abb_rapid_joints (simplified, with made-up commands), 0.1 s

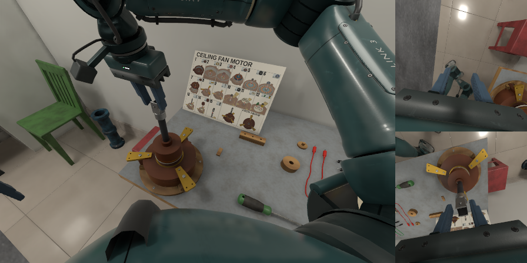R joints 114 14 -91 93 -76 100 -56, 429 -21 303, 14 -15 -98, 71 71 0, 37. L joints 112 82 -106 129 -84 92 -88, 330 330 182, 0 0 -100, 71 -70 0, 46. Torso joints 402. Base. Head -18 46. Camera 106 -25 512, 66 -22 -72, -32 -95 0
T_ROB_R: MoveAbsJ [113.7,13.6,-90.7,93.3,-76.5,100.3,-56.0], v10, fine, tool0;
T_ROB_R: g_MoveTo 37.0;
T_ROB_L: MoveAbsJ [111.7,82.2,-105.9,129.0,-84.4,92.4,-88.2], v10, fine, tool0;
T_ROB_L: g_MoveTo 46.2;
Set_torso [402.3];
Set_base [0.0,0.0,0.0];
Set_head [-18.4,45.7];

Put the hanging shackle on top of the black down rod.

T_ROB_R: MoveAbsJ [118.9,10.2,-91.0,92.1,-70.9,100.2,-53.7], v300, fine, tool0;
T_ROB_R: g_MoveTo 60.0;
T_ROB_L: MoveAbsJ [111.7,82.3,-105.9,129.0,-84.5,92.3,-88.3], v10, fine, tool0;
